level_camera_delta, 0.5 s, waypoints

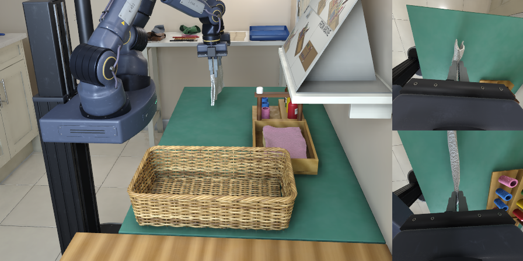R 53 463 1661, 4 100 -1, 99 -4 -12, 4. L 77 463 1841, 4 100 0, 99 -4 -12, 4. Base. Camera 611, -1 39 92, 100 4 0

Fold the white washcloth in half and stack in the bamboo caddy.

R501489387499500492499 L501491387499500492496 B500500500
